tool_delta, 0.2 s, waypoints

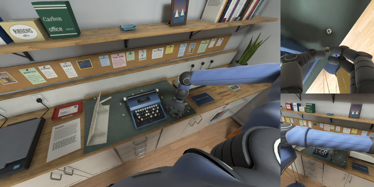R 275 723 469, 0 100 0, 74 0 -68, 6, tips 0 -16 159, 15 14 161, -15 12 159. Base. Head -20 45. Camera 799, 0 71 70, 100 1 0

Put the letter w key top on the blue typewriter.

R456454484500500456494t500502499i500497498m500501500 B500500499 E500500
